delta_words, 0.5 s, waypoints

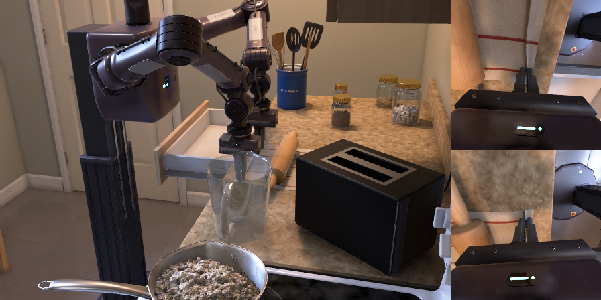R 22 631 1274, 0 100 0, -95 0 30, 2. L 91 631 1496, -1 100 0, -96 0 29, 2. Base. Camera 1559, -1 40 92, 100 4 0

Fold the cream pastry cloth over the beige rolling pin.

R right 2 up 5 open 3 L right 2 up 2 tipaway 0 open 2 B500500500
